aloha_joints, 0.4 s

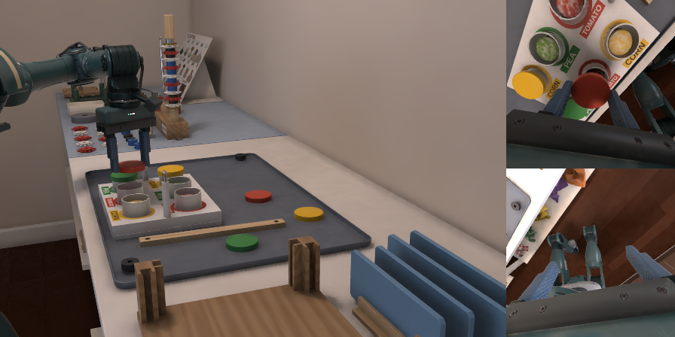R joints 121 50 -74 125 132 -108 85, 269 -175 296, -1 0 -100, 0 -100 0, 110. L joints 55 90 -45 136 97 -97 12, 290 337 112, 0 0 -100, -57 -82 -1, 59. Torso joints 255. Base. Camera 860 -733 448, -26 92 -29, 96 27 -2
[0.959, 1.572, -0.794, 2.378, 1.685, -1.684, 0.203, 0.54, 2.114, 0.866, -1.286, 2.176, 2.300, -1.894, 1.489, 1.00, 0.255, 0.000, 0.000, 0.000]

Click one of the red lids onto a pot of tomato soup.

[0.952, 1.546, -0.798, 2.399, 1.675, -1.683, 0.244, 0.46, 2.114, 0.867, -1.286, 2.177, 2.300, -1.893, 1.489, 1.00, 0.255, 0.000, 0.000, 0.000]
